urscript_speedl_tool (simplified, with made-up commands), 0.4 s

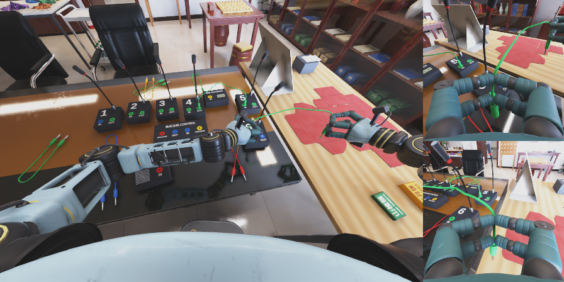R 425 386 358, -47 34 82, 87 1 50, 0, tips 19 -5 110, 19 7 110, -19 8 109, -19 -7 109. L 152 410 352, 68 33 65, 69 0 -72, 0, tips 19 6 109, 19 -6 109, -19 -9 109, -19 7 109. Base. Head 2 56. Camera 581, 0 83 56, 100 0 0

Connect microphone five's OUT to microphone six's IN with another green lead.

right: speedl(in_tool([0.000, 0.000, 0.000, 0.00, 0.00, 0.00]), a=5)
right: rq_move(255)
right: set_thumb([0.000, 0.000, 0.000])
right: set_index([0.000, 0.000, 0.000])
right: set_middle([0.000, 0.000, 0.000])
right: set_ring([0.000, 0.000, 0.000])
left: speedl(in_tool([0.000, 0.000, 0.000, 0.00, 0.00, 0.00]), a=5)
left: rq_move(255)
left: set_thumb([0.000, 0.000, 0.000])
left: set_index([0.000, 0.000, 0.000])
left: set_middle([0.000, 0.000, 0.000])
left: set_ring([0.000, 0.000, 0.000])
set_base([0.009, -0.139, 0.072])
set_head([0.00, 0.00])
